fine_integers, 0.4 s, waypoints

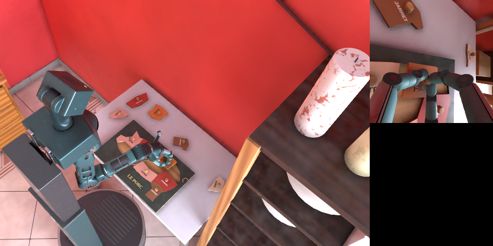R 410 -148 68, 48 -52 -70, -40 -85 36, 7, tips 0 -15 152, 4 3 147, -14 8 152. Base. Camera -202 -645 1736, 42 30 -86, 68 -73 8
40960,-14789,6758,24978,-3761,8222,733,0,-1511,15167,437,252,14662,-1363,787,15194,0,0,0

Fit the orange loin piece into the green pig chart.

40599,-14268,5469,25016,-3712,8224,0,-100,-512,14667,367,170,14631,-261,-214,14490,-21,0,1
